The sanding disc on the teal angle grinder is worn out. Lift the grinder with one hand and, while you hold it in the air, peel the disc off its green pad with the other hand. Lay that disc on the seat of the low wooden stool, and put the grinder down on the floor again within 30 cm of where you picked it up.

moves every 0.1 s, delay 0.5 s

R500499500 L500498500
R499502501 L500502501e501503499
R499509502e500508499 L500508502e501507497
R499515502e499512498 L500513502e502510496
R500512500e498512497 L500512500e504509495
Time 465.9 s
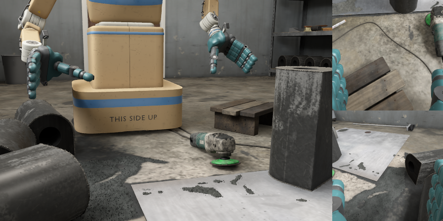C512 R417530526561529426422502437156t500404681i543593684m514593684r486593684l457593684e351482648 L575527636532574441407512465157t500597680i543407683m514407683r486407683l457407683e558428741

R500503498 L500505499e503506496
Le501502499
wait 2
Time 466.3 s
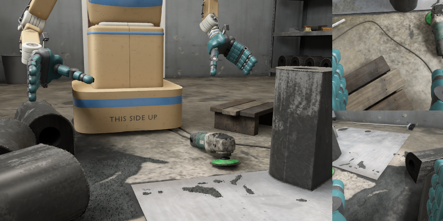C512 R417534527561529426422502437156t500404681i543593684m514593684r486593684l457593684e350485648 L575530636532574441407512465157t500597680i543407683m514407683r486407683l457407683e559431740

L500499500
R500499500 L500499499t500498500i500502500m500502500r500502500l500502500
L496502487501500501500t500492500i500507500m500507500r500507500l500507500
L492506471502500502500t500488500i500512500m500512500r500512500l500512500
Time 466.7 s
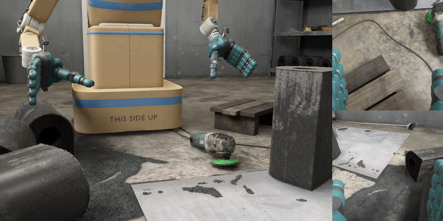C512 R417535526561529426422502437156t500404681i543593684m514593684r486593684l457593684e350486647 L575532636532574441407512465157t500597680i543407683m514407683r486407683l457407683e559432740

L488509458503500503500t500489500i500512500m500512500r500512500l500512500
L486510453503501504500t500490500i500511500m500511500r500511500l500511500
L485511450503501505500t500490499i500511500m500511500r500511500l500511500
L485512449504501505500t500490500i500510500m500510500r500510500l500510500
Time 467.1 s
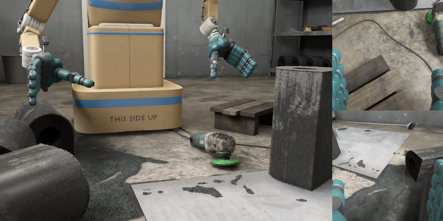C512 R417535526561529426422502437156t500404681i543593684m514593684r486593684l457593684e350486647 L575533634532574441407512465157t500594681i543409684m514409684r486409684l457409684e558435739

L484513450504502505500t500491500i500504500m500504500r500504500l500504500
L485513450504502505500t500497500i500503500m500503500r500503500l500503500
L486514451504501506500t500497500i500502500m500502500r500502500l500502500
L485514451504501506500i500501500m500501500r500501500l500501500
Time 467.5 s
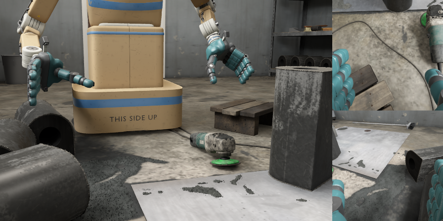C512 R417535526561529426422502437156t500404681i543593684m514593684r486593684l457593684e350486647 L569538614528578444407509465132t500581681i543424684m514424684r486424684l457424684e551462730

L484515451505501506500t500501500
L485515451505501506500t500499500
L486516451505501507500t500493500i500503500m500503500r500503500l500503500
L486518453506501507500t500498500i500501500m500501500r500501500l500501500
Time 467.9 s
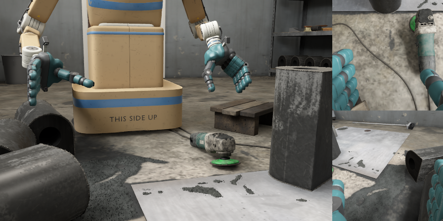C512 R417535526561529426422502437156t500404681i543593684m514593684r486593684l457593684e350486647 L563544593521583449406504467120t500575681i543429684m514429684r486429684l457429684e544486709

L486520453506502507500t500496500i500502500m500502500r500502500l500502500
L486521454506502508500t500501500i500499500m500499500r500499500l500499500
L487523458507501510500
L488525463508501510500
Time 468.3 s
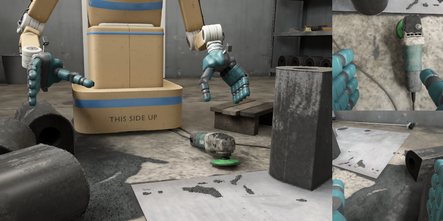C512 R417536526561529426422502437156t500404681i543593684m514593684r486593684l457593684e350486648 L557552571512588455405497469117t500573681i543430684m514430684r486430684l457430684e540499683

L491524473508502510500
L494521483507502509500
L498512493504500505500
L500504499
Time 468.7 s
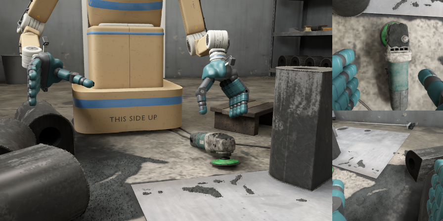C512 R417536526561529426422502437156t500404681i543593684m514593684r486593684l457593684e350486648 L551562551500593464405489470115t500571681i543431684m514431684r486431684l457431684e540502657

L501499501500500500500
hold
L501499500i500501500m500501500r500501500l500501500
L500510501t500495500i500507500m500507500r500507500l500507500
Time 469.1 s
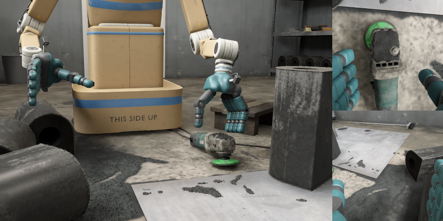C512 R417536526561529426422502437156t500404681i543593684m514593684r486593684l457593684e350486648 L548572543487596474407480470116t500572681i543431684m514431684r486431684l457431684e543500641

L499523501t500490500i500511500m500511500r500511500l500511500
L497530500i500511500m500511500r500511500l500511500
L496528498t500492500i500504500m500504500r500504500l500504500
L497523498t500497500i500503500m500503500r500503500l500503500
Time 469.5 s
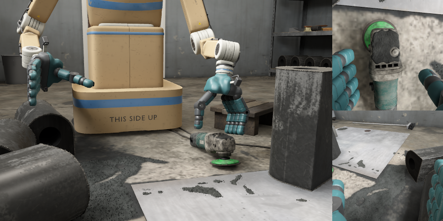C512 R417535526561529426422502437156t500404681i543593684m514593684r486593684l457593684e350486648 L548572543487596474407480470116t500572681i543431684m514431684r486431684l457431684e543500641

L497518498t500497500
L498509498
Lt500501500
L500499501t500499500
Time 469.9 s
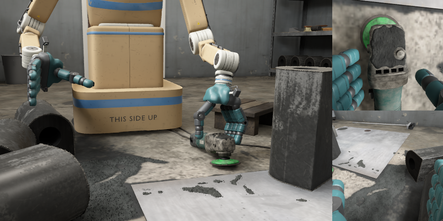C512 R417536526561529426422502437156t500404681i543593684m514593684r486593684l457593684e350486648 L547584542487596474407480471097t500564681i543441684m514441684r486441684l457441684e540500638

Lt500493500i500503500m500503500r500503500l500503500
Lt500498500i500501500m500501500r500501500l500501500
Lt500496500i500502500m500502500r500502500l500502500
L500497501t500501500i500499500m500499500r500499500l500499500
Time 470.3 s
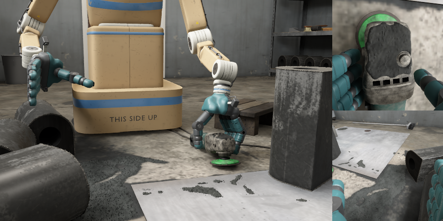C512 R417535526561529426422502437156t500404681i543593684m514593684r486593684l457593684e350486648 L546589541487596474407480471094t500562681i543442684m514442684r486442684l457442684e539500636

hold
hold
L500498500
hold
hold
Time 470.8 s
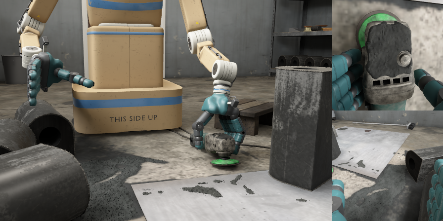C512 R417536526561529426422502437156t500404681i543593684m514593684r486593684l457593684e350486648 L546589542488596474407480470090t500559681i543444684m514444684r486444684l457444684e539500636

Lt500497500i500504500m500504500r500504500l500504500
hold
Li500505500m500505500r500505500l500505500
Lt500496500i500505500m500505500r500505500l500505500
Li500505500m500505500r500505500l500505500
Lt500496500i500505500m500505500r500505500l500505500
Lt500496500i500505500m500501500r500505500l500505500
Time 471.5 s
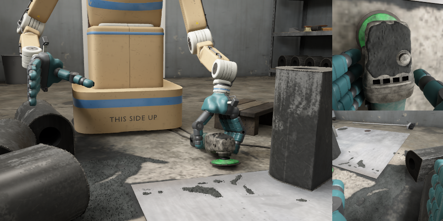C512 R417535526561529426422502437156t500404681i543593684m514593684r486593684l457593684e350486648 L546589542488596474407480470089t500559681i543444684m514444684r486444684l457444684e539500636

L500498500t500496500i500505500m500499500r500505500l500505500
Lt500496500i500505500r500505500l500505500
Lt500496500i500505500r500505500l500505500
Lt500496500i500505500r500505500l500505500
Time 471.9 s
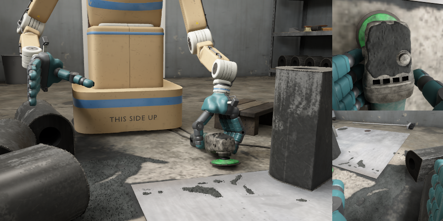C512 R417535526561529426422502437156t500404681i543593684m514593684r486593684l457593684e350486648 L546589542488596474407480470080t500556681i543450684m514450684r486450684l457450684e539500636

Lt500501500i500505500r500505500l500505500
Lt500501499i500505499r500505499l500505499
Li500505499r500505499l500505499
Li500506500r500506500l500506500
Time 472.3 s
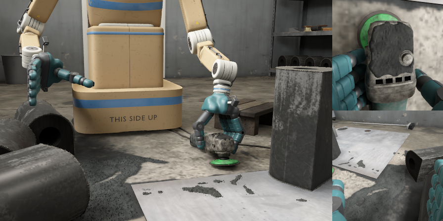C512 R417535526561529426422502437156t500404681i543593684m514593684r486593684l457593684e350486648 L546589542488596474407480470074t500552681i543453684m514453684r486453684l457453684e539500636

Li500505500r500505500l500505500
Li500505500r500505500l500505500
Li500505500r500505500l500505500
hold
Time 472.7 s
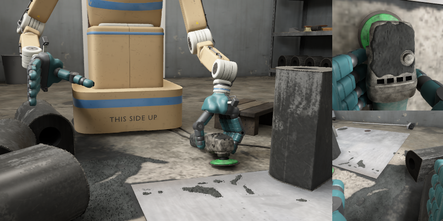C512 R417535526561529426422502437156t500404681i543593684m514593684r486593684l457593684e350486648 L546589542488596474407480470072t500553681i543455684m514455684r486455684l457455684e539500636

Li500505500r500505500l500505500
Li500506499r500506499l500506499
hold
Lt500499500
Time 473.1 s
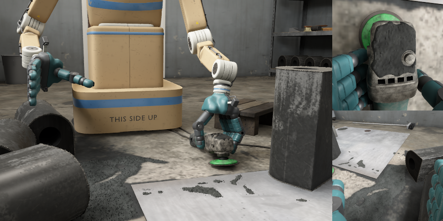C512 R417535526561529426422502437156t500404681i543593684m514593684r486593684l457593684e350486648 L546589542488596474407480470072t500554680i543456684m514456684r486456684l457456684e539500636

hold
Li500505500r500505500l500505500
Lt500499500i500501500m500499500r500501500l500501500
Lt500491499i500504499m500504499r500504499l500504499
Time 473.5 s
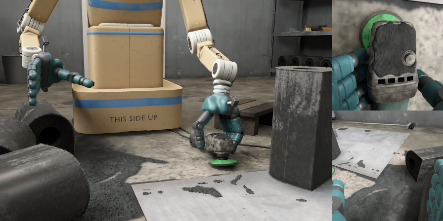C512 R417535526561529426422502437156t500404681i543593684m514593684r486593684l457593684e350486648 L546589542487596474407480470072t500554680i543457684m514457684r486457684l457457684e539500636

Lt500482498i500508499m500508499r500508499l500508499
Lt500472495i500512498m500512498r500512498l500512498
Lt500474496
Lt500474496i500512498m500513498r500512498l500512498
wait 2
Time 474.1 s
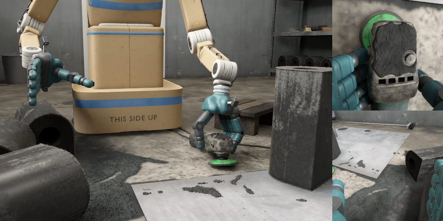C512 R417535526561529426422502437156t500404681i543593684m514593684r486593684l457593684e350486648 L546589542487596474407480470070t500553680i543458684m514458684r486458684l457458684e539500636

hold
hold
L500496501
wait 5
R508500499501495498500t500505500i500495500m500495500r500495500l500495500 L500489504499500501500
R518502497503489496500t500511500i500489500m500489500r500489500l500489500 L499481507499500502500
R526502495505485495500t500511500i500489500m500489500r500489500l500489500 L498474508498499503500
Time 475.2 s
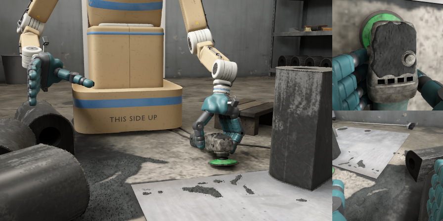C512 R417535526561529426422502437156t500404681i543593684m514593684r486593684l457593684e350486648 L546589542487596474407480470068t500552680i543458684m514458684r486458684l457458684e539500636

R530503496508484496500t500510499i500489500m500489500r500489500l500489500 L495470507498499504500
R532504497510484499500t500509499i500489500m500489500r500489500l500489500 L491463508499498504500
R532506498511485502500t500510499i500489499m500489499r500489499l500489499 L485462505499497505500
R530507498513486504500t500510499i500497499m500497499r500497499l500497499 L478468500499496505500
R527509498514488506500t500503500i500496500m500496500r500496500l500496500 L472477497499495504500
R524509497514490508500t500504500 L468483493500494503500
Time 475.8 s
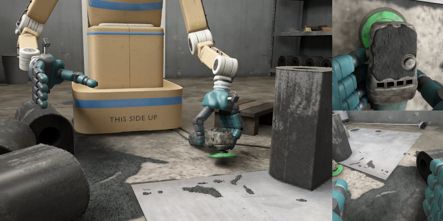C512 R426537525574529439434510425143t500414681i543582684m514582684r486582684l457582684e351489637 L545583545485595473407477470068t500551680i543458684m514458684r486458684l457458684e540501643

R521509497515492509500t500501500 L467487491501493502500
R517508496515494511500t500507501i500497500m500497500r500497500l500497500 L467491488501493502500
R513508496514496512500t500499500i500501500m500501500r500501500l500501500 L467495487501494501500
R511506495514498513500t500506501i500498500m500498500r500498500l500498500 L468498485502494500500
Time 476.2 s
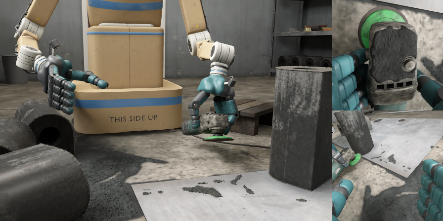C512 R440540524584539461451522416122t500425681i543572683m514572683r486572683l457572683e357493624 L538571546481593469410471466068t500551680i543458684m514458684r486458684l457458684e536503649

R509505494514499514500t500500499i500500499m500500499r500500499l500500499 L470502485503493499500
R507504494513501515500t500503500i500499500m500499500r500499500l500499500 L474506483503494498500
R506503495512502515500t500507500i500497500m500497500r500497500l500497500 L479509483503495498500
R506502494510504515500t500499499i500501500m500501500r500501500l500501500 L487511484502497498500
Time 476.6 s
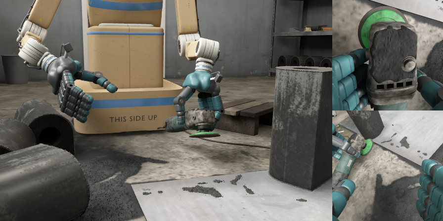C512 R448545523580557481456534417116t500427681i543569684m514569684r486569684l457569684e366496611 L524569542483593467415469458068t500551680i543458684m514458684r486458684l457458684e523504645

R507500494510505515500i500501500m500501500r500501500l500501500 L494511485502498498500
R506500495509505514500 L500510487502498498500
R506500496508506513500t500497500 L503508489502499499500
R507500497506506512500 L504506493
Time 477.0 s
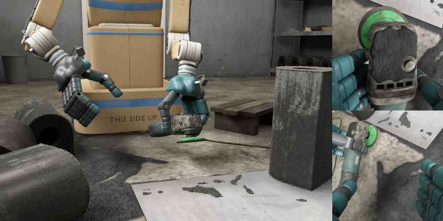C512 R451549521567574494448540425114t500429681i543569683m514569683r486569683l457569683e376497600 L512573534489594469418474450068t500551680i543458684m514458684r486458684l457458684e512502636

R507499498504505510500t500499500 L504503494501499500500
R504499499 L502498497
R501498500501501502500
hold
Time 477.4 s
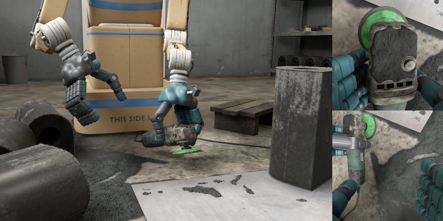C512 R454551519549587501434538435114t500429680i543569684m514569684r486569684l457569684e388498592 L510580527494595471418479447068t500551680i543458684m514458684r486458684l457458684e512499627

hold
hold
hold
L500495500
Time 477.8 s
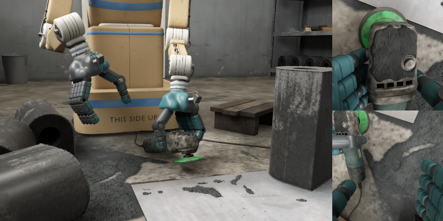C512 R456551518539592504426534441116t500428680i543569684m514569684r486569684l457569684e394498590 L511584525495596472418480446068t500551680i543458684m514458684r486458684l457458684e513498625

R500497501
hold
hold
hold
hold
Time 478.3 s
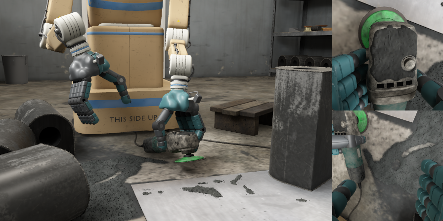C512 R456551518539592504426534442116t500428680i543569684m514569684r486569684l457569684e394497590 L511584525495596472418480446068t500551680i543458684m514458684r486458684l457458684e513498624

L500500501
L500506501
L500506501
L500502501
L500498502
L500496502
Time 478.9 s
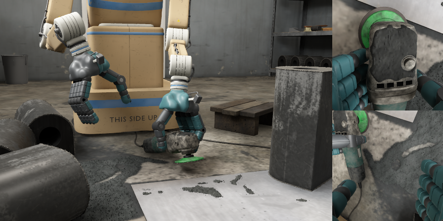C512 R456551518539592504426534442116t500428680i543569684m514569684r486569684l457569684e394498590 L511584525495596472418480446068t500551680i543458684m514458684r486458684l457458684e513498624

hold
hold
hold
L500499500t500484498i500508499m500508499r500508499l500508499
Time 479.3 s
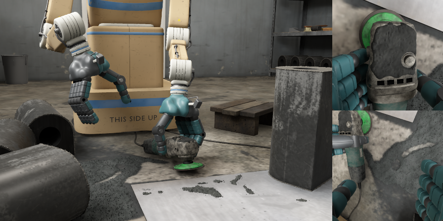C512 R456551518539592504426534442116t500428680i543569684m514569684r486569684l457569684e394498590 L511588525495596472419480446068t500551680i543458684m514458684r486458684l457458684e514498622

Lt500497500i500501500m500501500r500501500l500501500
Lt500501500i500499500m500499500r500499500l500499500
Lt500502500i500499500m500499500r500499500l500499500
Lt500502500i500498500m500498500r500498500l500498500
Lt500502500i500498500m500498500r500498500l500498500
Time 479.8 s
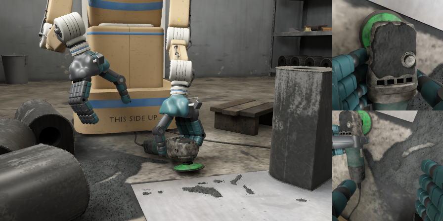C512 R456551518539592504426534442116t500428680i543569684m514569684r486569684l457569684e394498590 L511588525494596472419480446068t500551680i543458684m514458684r486458684l457458684e514497622

Lt500507500i500491500m500490500r500491500l500491500
Lt500514500i500486500m500482499r500486500l500486500
Lt500517500i500482499m500479499r500482499l500482499
Lt500517500i500483499m500482499r500483499l500483499
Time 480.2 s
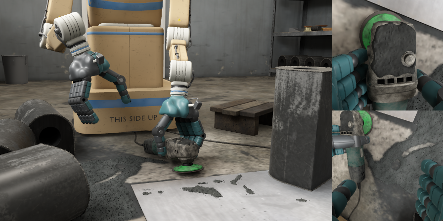C512 R456551518539592504426534442116t500428680i543569684m514569684r486569684l457569684e394497590 L511589525495596472418480446073t500554680i543455684m514455684r486455684l457455684e514497622

L500498501t500510500m500489500
Lt500504500
Li500498500m500498500r500498500l500498500
hold
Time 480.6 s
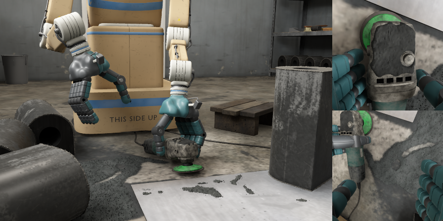C512 R456551518539592504426534442116t500428680i543569684m514569684r486569684l457569684e394497590 L511588525495596472419480446096t500564680i543442684m514442684r486442684l457442684e514497622

hold
hold
hold
hold
hold
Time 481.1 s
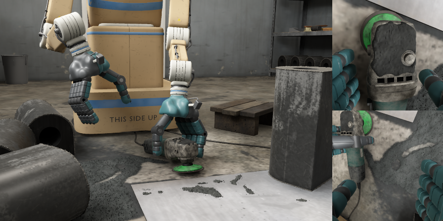C512 R456551518539592504426534442116t500428680i543569684m514569684r486569684l457569684e394497590 L511588525495596472419480446115t500572680i543431683m514431683r486431683l457431683e514498622

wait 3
L500495501500501500500
L501488503500504501500
L502482504501507502500
L504478505501509503500
L504477505500510504500
L505477506499511504500
L505478506498511504500
L505479505498510504500
L504481506497510504500
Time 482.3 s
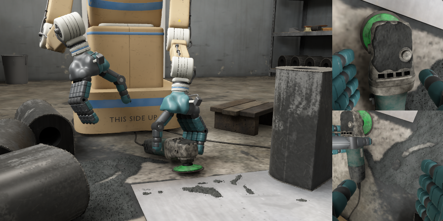C512 R456551518539592504426534442116t500428680i543569684m514569684r486569684l457569684e394497590 L512584526491596473415479451115t500572680i543431683m514431683r486431683l457431683e515499625

L505481506496510504500
L505482506495510504500
L505483505495509504500
L505484506495509504500
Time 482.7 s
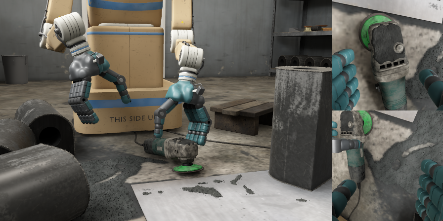C512 R456551518539592504426534442116t500428680i543569684m514569684r486569684l457569684e394497590 L513574529482595473410473466115t500572680i543431683m514431683r486431683l457431683e520500629

L505484506494509504500
L505485506494509504500
L505485505494509503500
L505485505493508503500
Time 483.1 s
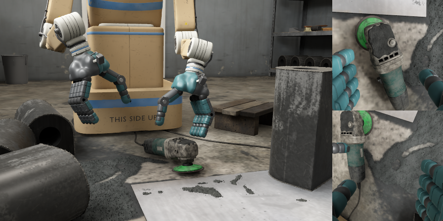C512 R456551518539592504426534442116t500428680i543569684m514569684r486569684l457569684e394497590 L515566531472591470407466483115t500572680i543431683m514431683r486431683l457431683e526501634

L505487506493508504500
L506487505493508503500
L505487505492508503500
L504487506492508503500
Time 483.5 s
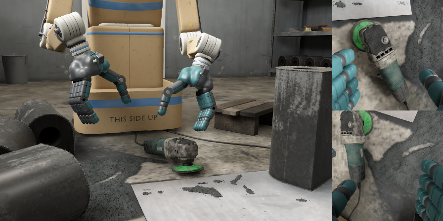C512 R456551518539592504426534442116t500428680i543569684m514569684r486569684l457569684e394497590 L517561533464587467408461497115t500572680i543431683m514431683r486431683l457431683e532502638

L505488506492508503500
R506499501 L505488505492507503500
R520501504 L506488505492507503500
R534504506500499500500 L505488505492507503500
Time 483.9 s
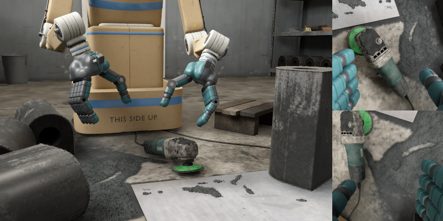C512 R456551518539592504426534442116t500428680i543569684m514569684r486569684l457569684e394497590 L519555536457582463410458512115t500572680i543431683m514431683r486431683l457431683e538502643

R543507508 L505489505492507503500
R547508509 L505489505492507503500
R548509509 L505489505491507503500
R548511509 L504490505491506502500
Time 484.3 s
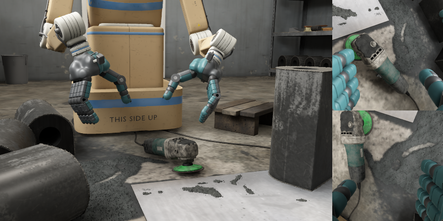C512 R457551518539592504426534442116t500428680i543569684m514569684r486569684l457569684e397498590 L521551538449576459414457528115t500572680i543431683m514431683r486431683l457431683e544501648

R547513509 L504491505493505502500
R544515508 L504491504493505502500
R540517507499499499500 L503492503494505502500
R533519506 L502494503495503501500
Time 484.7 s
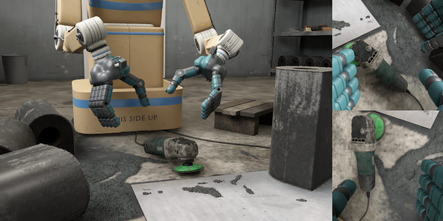C512 R476555522539592505426534441116t500428680i543569684m514569684r486569684l457569684e414498592 L523546540442568456419458542115t500572680i543431683m514431683r486431683l457431683e550499652

R524521505
R515518503
R505509501 L500498500
L500498500500501500500
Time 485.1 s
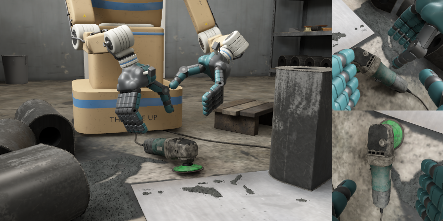C512 R496562525539592505427534441116t500428680i543569684m514569684r486569684l457569684e428495592 L525543542436561454424462553115t500572680i543431683m514431683r486431683l457431683e554497654

hold
hold
hold
hold
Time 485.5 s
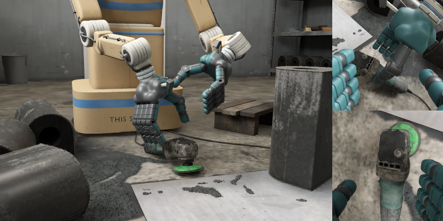C512 R506571527539592505427534440116t500428680i543569684m514569684r486569684l457569684e433492591 L525542542435559453426463556115t500572680i543431683m514431683r486431683l457431683e554497655

hold
R499498500
hold
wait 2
R502511502497502505500t500505500i500496500m500496500r500496500l500496500
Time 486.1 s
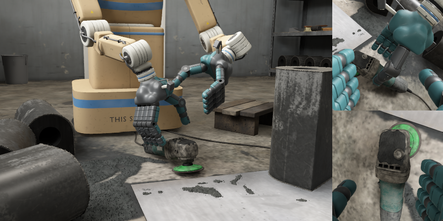C512 R505571527539592504427534440116t500428680i543569684m514569684r486569684l457569684e433493591 L525542542434559453426463556115t500572680i543431683m514431683r486431683l457431683e555497655

R505524503494505508500t500510500i500490500m500490500r500490500l500490500
R508531504494505508500t500503500i500499500m500499500r500499500l500499500
R507531501496504506500t500512500i500496500m500496500r500496500l500496500
R507527501497502503500t500504500i500496500m500496500r500496500l500496500
R504520501498501501500t500505500
R502509502t500503500i500495500m500495500r500495500l500495500
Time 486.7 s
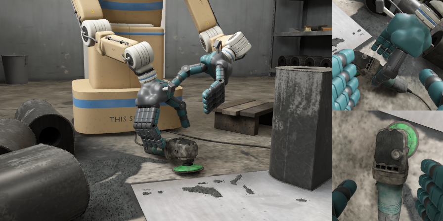C512 R506576527534594500423527442109t500431680i543565684m514565684r486565684l457565684e436492592 L525542542434559453426463556115t500572680i543431683m514431683r486431683l457431683e555497655

Rt500508500i500498500m500498500r500498500l500498500
Rt500516499i500494500m500494500r500494500l500494500
Rt500503500i500499500m500499500r500499500l500499500
Rt500501500i500498500m500498500r500498500l500498500
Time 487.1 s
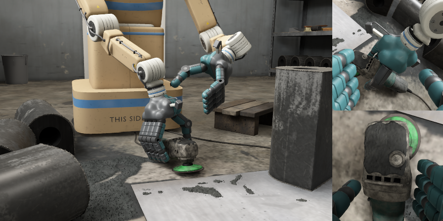C512 R509589527528596495420521444098t500437680i543561684m514561684r486561684l457561684e442486586 L525542542435559453426463556115t500572680i543431683m514431683r486431683l457431683e555497655

Rt500503500i500495500m500495500r500495500l500495500
Rt500505500
Ri500495500m500495500r500495500l500495500
Rt500505500i500495500m500495500r500495500l500495500
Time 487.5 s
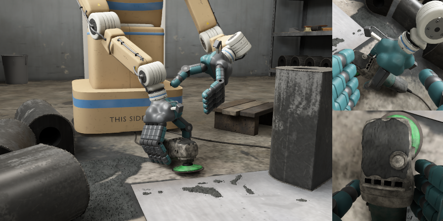C512 R509590527528596494420520444084t500446680i543556684m514556684r486556684l457556684e443486586 L525542542434559453426463556115t500572680i543431683m514431683r486431683l457431683e555497655

Rt500505500i500495500m500495500r500495500l500495500
Rt500505500i500495500m500495500r500495500l500495500
Rt500505500i500495500m500501500r500495500l500495500
Rt500505500i500495500r500495500l500495500
Rt500501500i500495500r500495500l500495500
